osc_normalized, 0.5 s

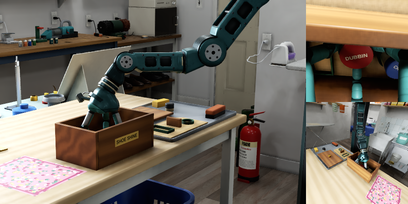R 587 153 39, 1 0 -100, -84 -55 -1, 58, tips 0 -38 152, 32 18 152, -31 18 152. Base. Camera 335 1629 512, 7 -97 -23, -100 -7 1

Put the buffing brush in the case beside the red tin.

[0.000, 0.000, 0.011, 0.000, 0.000, 0.000, 0.12, 0.000, -0.011, 0.001, 0.013, 0.010, 0.000, -0.014, 0.007, 0.000, 0.000, 0.000, 0.000]
